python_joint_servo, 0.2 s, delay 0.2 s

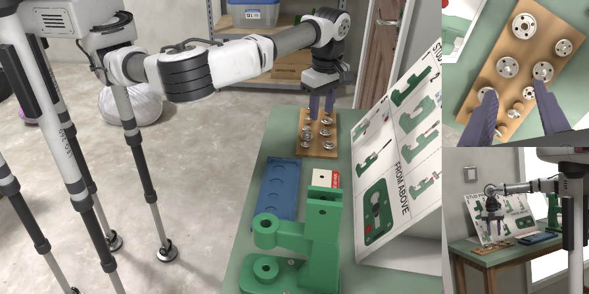R joints 42 104 -90 99 -76 88 -81, 749 78 79, 0 0 -100, -67 -74 0, 39. Torso joints 561. Camera 776 -756 596, -27 75 -60, 95 29 -8
arm.servo_j([0.727, 1.809, -1.567, 1.727, -1.332, 1.535, -1.410])
arm.gripper.move(0.039)
torso.move(0.561)

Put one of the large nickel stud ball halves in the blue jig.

arm.servo_j([0.707, 1.768, -1.626, 1.681, -1.378, 1.491, -1.343])
